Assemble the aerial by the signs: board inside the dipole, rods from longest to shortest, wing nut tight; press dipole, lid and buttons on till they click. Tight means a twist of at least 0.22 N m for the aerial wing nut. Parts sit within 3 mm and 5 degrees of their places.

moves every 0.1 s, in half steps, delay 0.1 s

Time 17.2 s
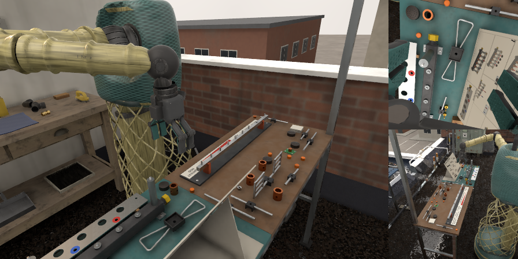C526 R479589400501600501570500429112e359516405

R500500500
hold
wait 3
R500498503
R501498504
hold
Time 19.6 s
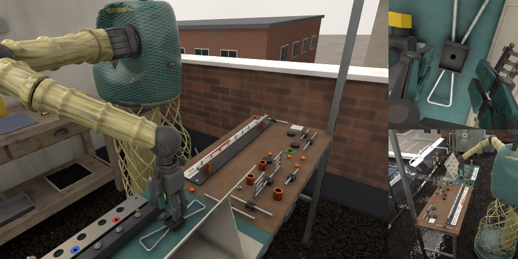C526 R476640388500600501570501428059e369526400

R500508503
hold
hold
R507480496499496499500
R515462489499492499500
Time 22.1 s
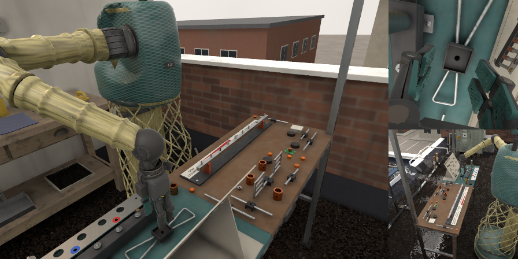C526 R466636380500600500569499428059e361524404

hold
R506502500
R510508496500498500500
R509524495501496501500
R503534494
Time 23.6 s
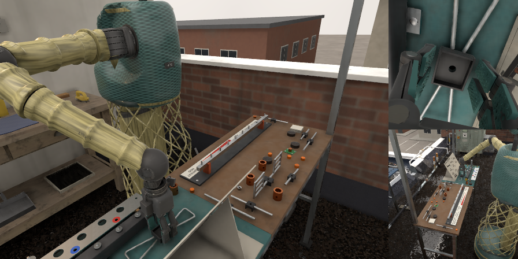C526 R468650378500600500572500430059e369527401

hold
hold
R501500501500500500478
hold
hold
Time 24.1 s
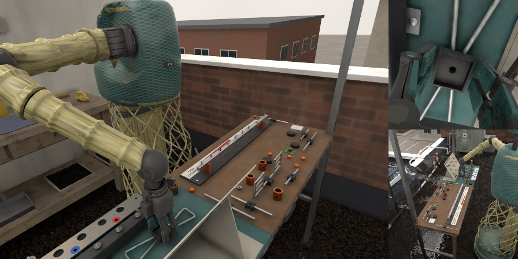C526 R468650378500600500572500430054e368529401

R500498500
R500494500
R501472501
R503444503
R505418509500502500500
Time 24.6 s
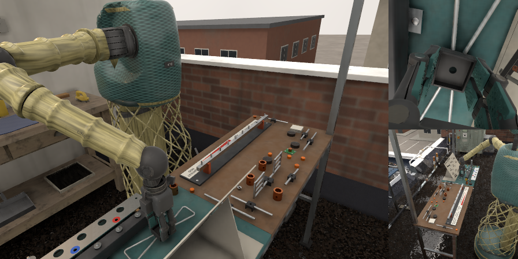C526 R468646378500600500572500430046e367528402

R509404516500504500500
R523404531500510500500e487476507
R537412545501516501500e497476503
R546426558501520501500e516478496
R553434568501524501500e529476493
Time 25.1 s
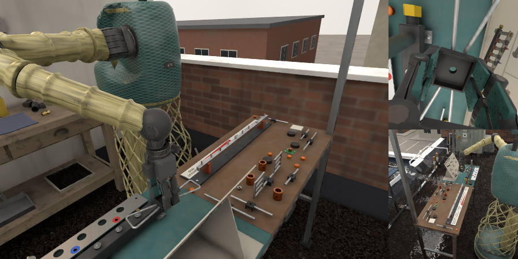C526 R474622386501600500565499424046e362520403

R555446574501526501500e537476490
R559454579500526500500e544476489
R562462582500526500500e554474488
R563470583500526500500e564476487
R565474582501526499500e571476489
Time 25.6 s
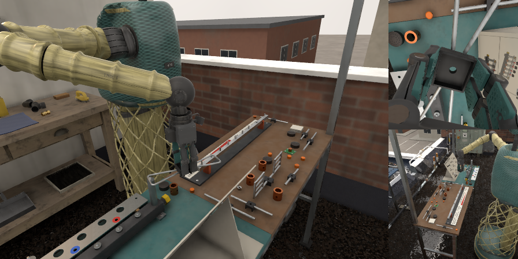C526 R489609407500600499544499410046e373514401

R565478585501526499500e575476490
R563482586501526501500e581482490
R563484583500526500500e580484492
R565486585501526499500e586482496
R565490585501526499500e589484499
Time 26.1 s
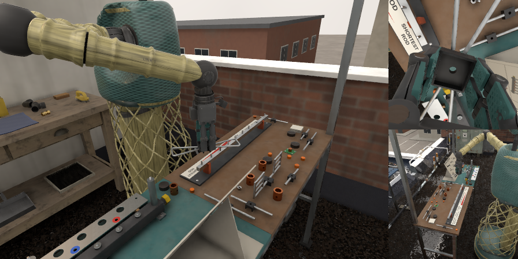C526 R506604430500600499520499402046e394508399

R565494585501526499500e592490502
R565496585501526499500e596488506
R565496585500526500500e600488511
R566498586500526500500e600490514
R566500586501526499500e598494518
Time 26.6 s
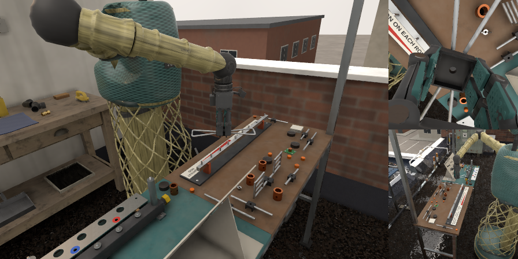C526 R524603454500600499495499400046e421504400

R565502585501526499500e597494522
R562504584500526500500e598498526
R562506584500526500500e601502532
R565508585501526499500e595502535
R565510585500526497500e593504539
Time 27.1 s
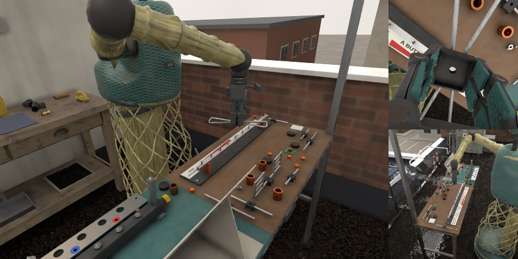C526 R541604478499600500470499405046e450503408

R563512583500526497500e593506545
R563514583500526500500e593510547
R563516583500526500500e590516550
R562518582500526497500e586516554
R561522583501526499500e583520557
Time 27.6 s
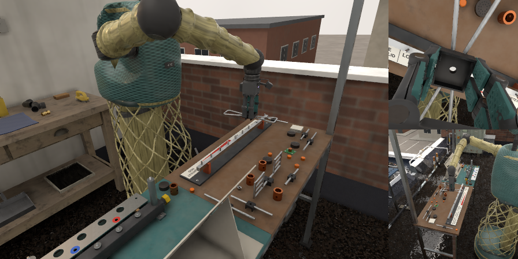C526 R558608501499600499447499415046e477505421

R561526583501524499500e581522561
R561532580500520497500e578528564
R558538574499514499500e570534561
R545544557500508500500
R531546539501504499500
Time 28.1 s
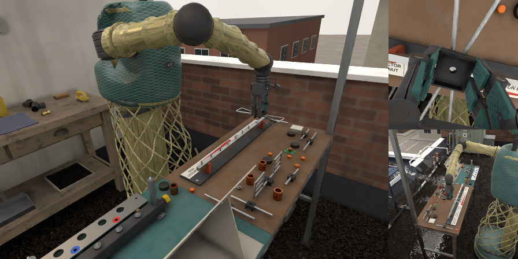C526 R574617523499600499432499427046e498512439

R515528519
hold
hold
R499500499
hold
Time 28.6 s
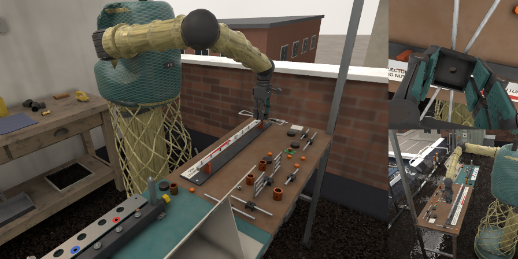C526 R577622527500600500431500428046e504516444

R499502499
hold
R499500499
hold
hold
B500500501
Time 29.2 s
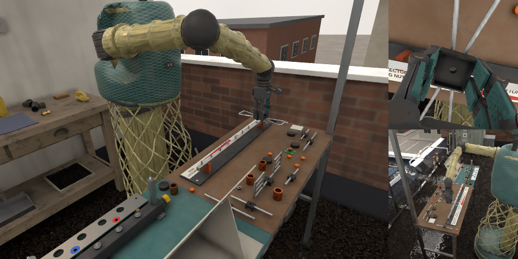C526 R577622526500600500431500428046e504516444

B500500510
B500500524
R501500504 B500500533
B500500530
B500500515
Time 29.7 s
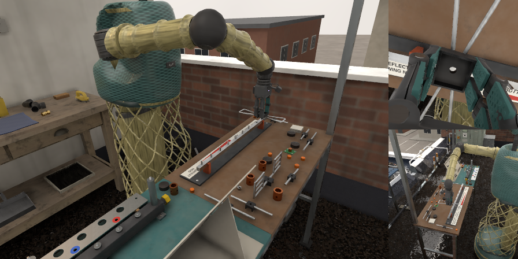C526 R580622536500600500436500423046e512516449

R499498496
hold
R499498499500502500500
R500500503
hold
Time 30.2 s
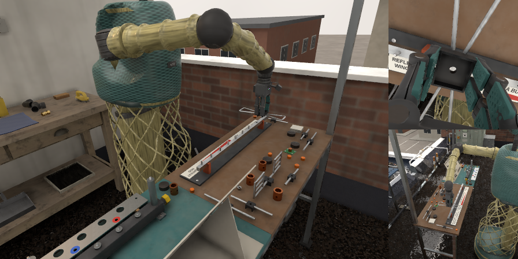C526 R581622539500600500437500422046e515516451

hold
hold
hold
hold
R500506500
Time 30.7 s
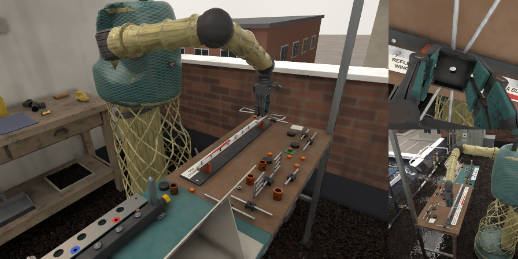C526 R581622539500600500437500422046e515516451

R500514497
R500528497
R501536499e503524500
R501524501
R500506500
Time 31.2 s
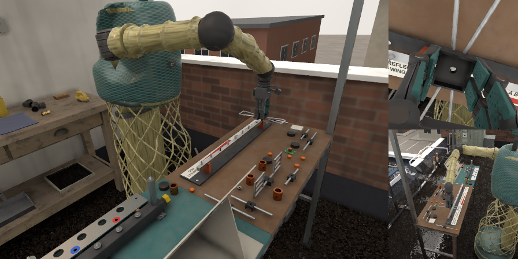C526 R581628539500600500437500422046e516519452

hold
hold
hold
hold
hold
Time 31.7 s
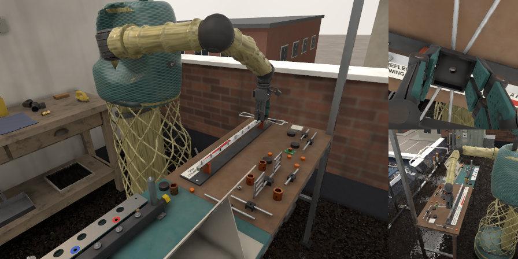C526 R581629539500600500437500422046e516520452

R500498500
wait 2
R481502515501500501500
R468506527
R475508520
R491510508e499514496
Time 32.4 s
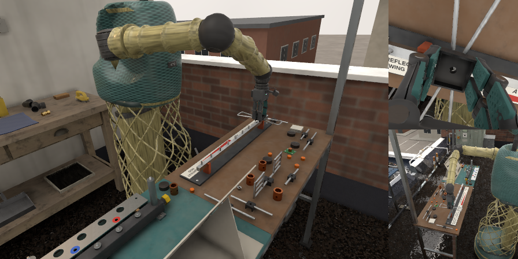C526 R578630542500600500437500422046e516519452

R500512500e499516496
R500514497
R499514501
R500516503
R499520501
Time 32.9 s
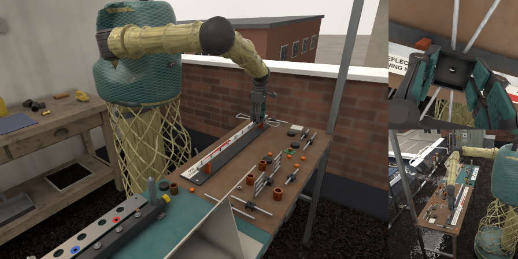C526 R577633543499600500437500422046e517522452

R500522500
R500524500
R500528500e501522501
R500530500
R500528500
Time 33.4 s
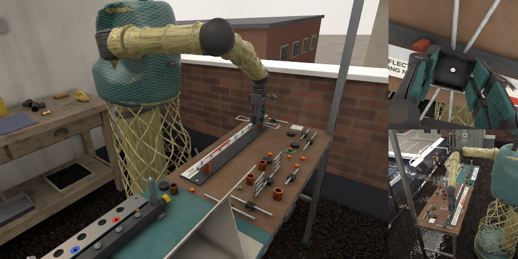C526 R576636543500600500437500422046e517524453

R500514500
R500500500
R500496500
hold
hold
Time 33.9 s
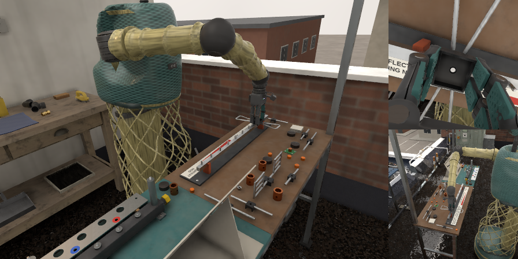C526 R576636543500600500437500422046e517523453

R500496500501500501510
R500496500501500501508
hold
hold
R501488501
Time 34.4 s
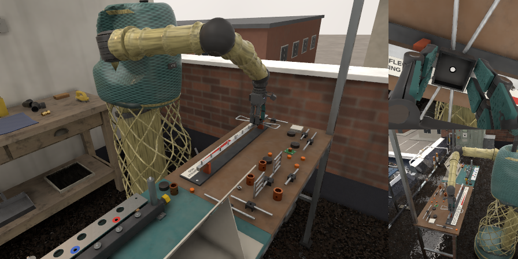C526 R576635543500600501437500422055e517523453

R500462500
R511452482500500500472e488472487
R527462450500502500500e480484475
R541486424500504500500e477498469
R547504413500506500500e477514467
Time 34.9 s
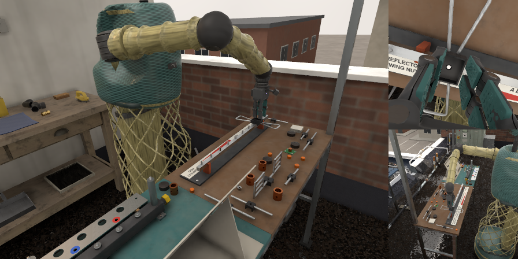C526 R579627538499600501436500423026e514518450

R549518414500508500500e483522472
R547526415499508499500e487524480
R547528415499506499500e487522483
R547532415499506499500e489526485
R546532417499506499500e492528488
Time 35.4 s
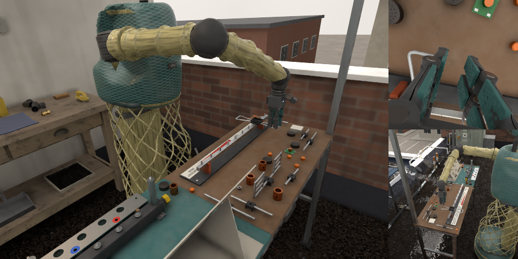C526 R593632514499600501432500427027e510523443

R544536421499506499500e496536493
R538534432499506499500e499536496
R529530449
R517520468499502499500
R506510489
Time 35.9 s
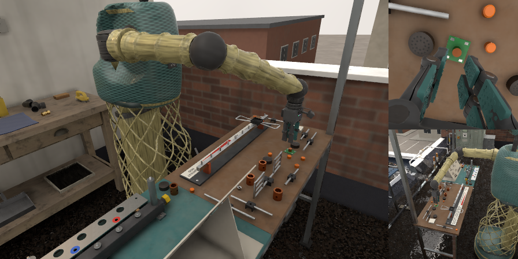C526 R604641494500600501428500430027e509532441

hold
hold
hold
hold
R500524503
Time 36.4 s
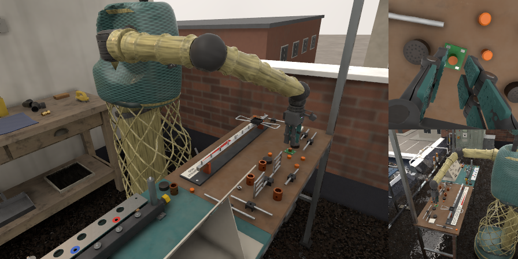C526 R605642493500600500428500431027e509533441

R500546503
R500546500e507534507
R501532499
R499516501
hold
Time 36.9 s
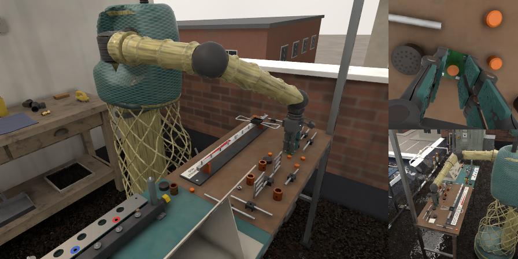C526 R605651493500600500428500431027e510539443

R500500503
R501500501500498500474
hold
R500500500500500500500
hold
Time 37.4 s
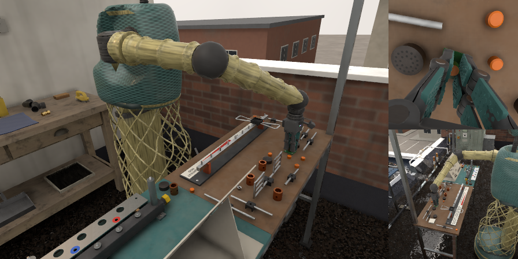C526 R605652493500600500428500430011e510539443

R499496501
R499474501
R498448504e495468488
R489426521500498500500e492456488
R477420543500496500500e493444493
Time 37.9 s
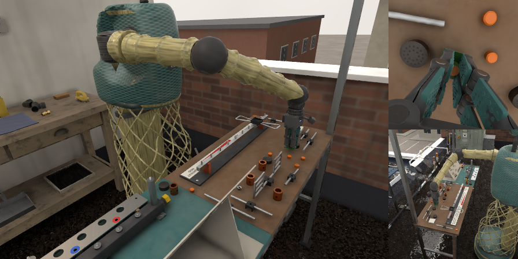C526 R605644494500600500428500430011e509535442

R468426560500494500500e494442497
R462438574501494501500e501454504
R459450582500494503500e508464512
R456460587500494503500e508464514
R453474590501494501500e513474520
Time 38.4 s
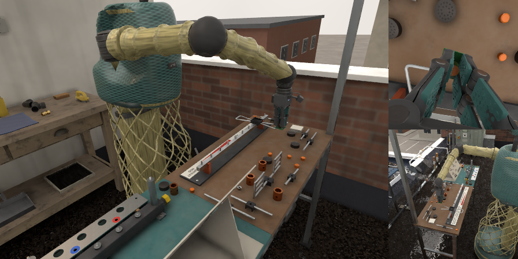C526 R595626512500600500432500426011e509521442

R454478592501494501500e515480522
R453488593501494501500e519486526
R456500587500494500500e522494529
R466516567500496500500
R479524542
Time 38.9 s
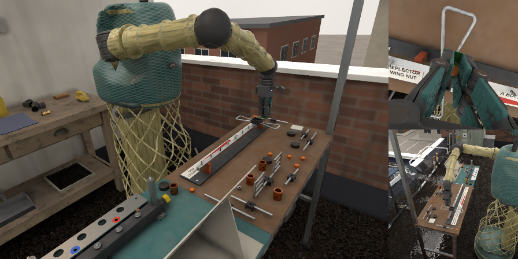C526 R582623536501600500437500423011e514516449

R489518518
R497506506
hold
hold
R485504511502500487500
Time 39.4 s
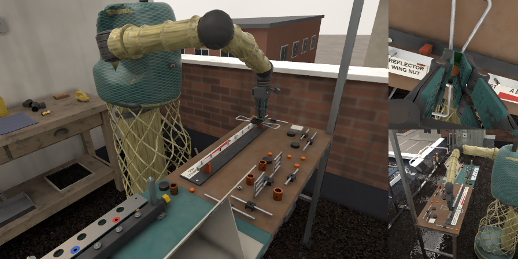C526 R580627540500600500437500423011e516517452

R475510520504500475500e485490481
R478510515502498479500
R490510507502498490500
R499510501
R500508500
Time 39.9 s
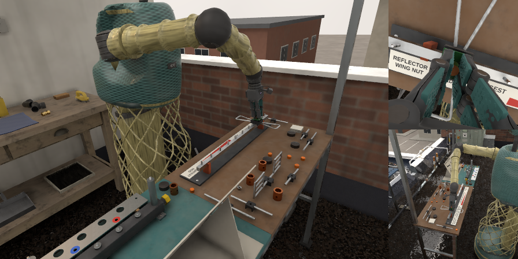C526 R576629543514599502438510422011e514516449

R494502500
R489498500
R492500500500502506500
R500504500498500513500
R501506501496500520500
